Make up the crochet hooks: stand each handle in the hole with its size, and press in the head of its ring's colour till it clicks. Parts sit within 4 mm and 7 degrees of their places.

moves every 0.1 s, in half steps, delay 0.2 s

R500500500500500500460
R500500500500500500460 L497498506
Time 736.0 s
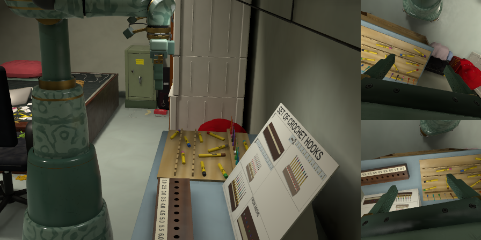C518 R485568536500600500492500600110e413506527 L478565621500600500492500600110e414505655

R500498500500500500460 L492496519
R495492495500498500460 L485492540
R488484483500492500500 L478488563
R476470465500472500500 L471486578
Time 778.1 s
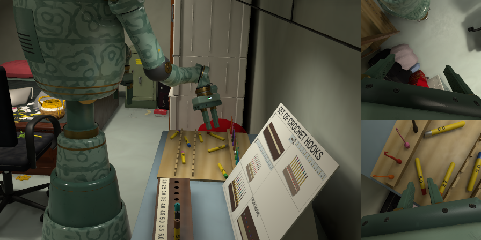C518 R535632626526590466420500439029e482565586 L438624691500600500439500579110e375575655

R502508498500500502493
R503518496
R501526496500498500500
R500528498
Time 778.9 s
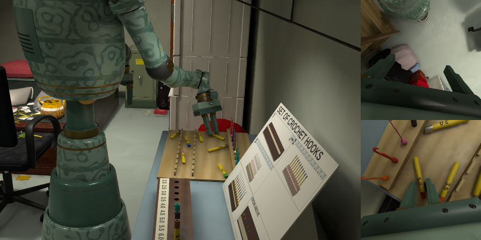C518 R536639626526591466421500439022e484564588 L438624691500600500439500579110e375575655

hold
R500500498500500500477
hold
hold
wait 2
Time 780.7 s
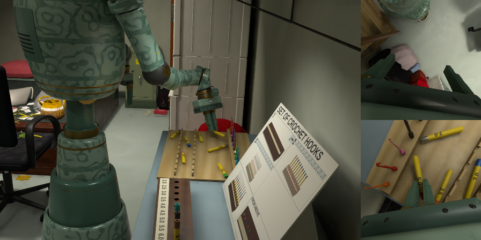C518 R535631617524592469420501440010e479570573 L438624691500600500439500579110e375575655

R498480367531518522500
R496482370539522523500
R496484371543522525500
R497484373545522525500
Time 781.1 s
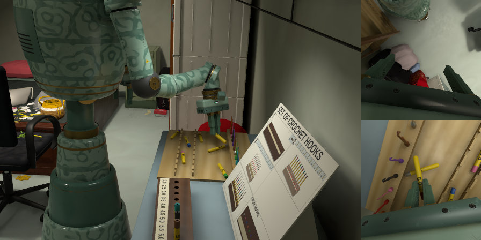C518 R534627590508599487414500449010e472573551 L438624691500600500439500579110e375575655

R497482375547522522500
R497482375549524520500
R495482376551524518500e490474431
R491482376550522516500e493474440
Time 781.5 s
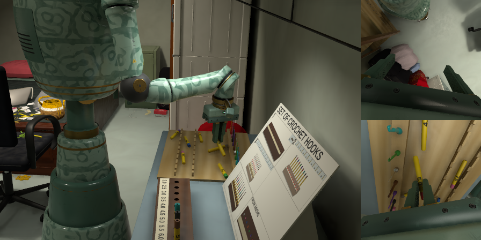C518 R534623564492598520407500463010e468568532 L438624691500600500439500579110e375575655

R483482377550522514500e499470442
R475482378552524512500e503466443
R469482379551526508500e510464446
R461482380549532504500e508464451
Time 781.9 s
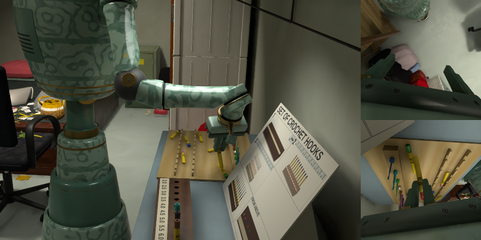C518 R531620538488582555402500480010e467562519 L438624691500600500439500579110e375575655

R457482382545542503500
R456482390538558497500
R457484398530570494500
R461488410522578495500
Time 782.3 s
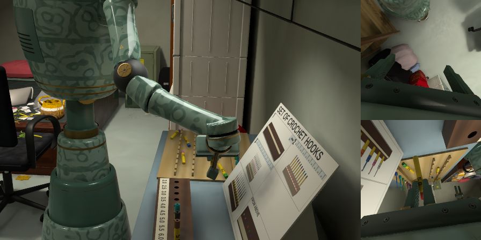C518 R524616513506558581400501506010e467555510 L438624691500600500439500579110e375575655

R466490420514582496500
R469490427508584497500
R469490431505584495500
R469490427503584496500
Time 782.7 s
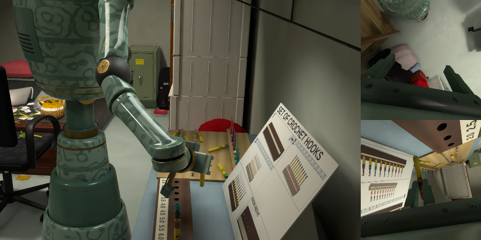C518 R516613494552546572419501558010e449557511 L438624691500600500439500579110e375575655

R466490420502584498500
R460488404502582498500e447524565
R457490392502574498500
R462500402500554498500
